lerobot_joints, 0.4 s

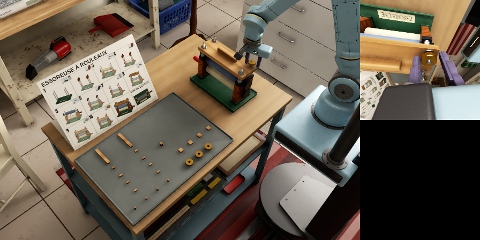R joints -11 17 8 128 -15 41 84, 414 117 208, 0 0 -100, -95 -32 0, 36. Torso joints 553. Base. Camera -169 1056 1168, 45 -43 -78, -69 -72 0
{"j1.pos": -11.1, "j2.pos": 16.8, "j3.pos": 8.4, "j4.pos": 128.1, "j5.pos": -14.8, "j6.pos": 40.9, "j7.pos": 83.6, "grip.pos": 50, "t1.pos": 553.4, "forward.pos": 0.0, "left.pos": 0.0, "turn_left.pos": 0.0}

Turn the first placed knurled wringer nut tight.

{"j1.pos": -2.7, "j2.pos": 16.9, "j3.pos": 20.6, "j4.pos": 129.2, "j5.pos": -20.5, "j6.pos": 40.8, "j7.pos": 37.7, "grip.pos": 50, "t1.pos": 553.4, "forward.pos": 0.0, "left.pos": 0.1, "turn_left.pos": 0.0}
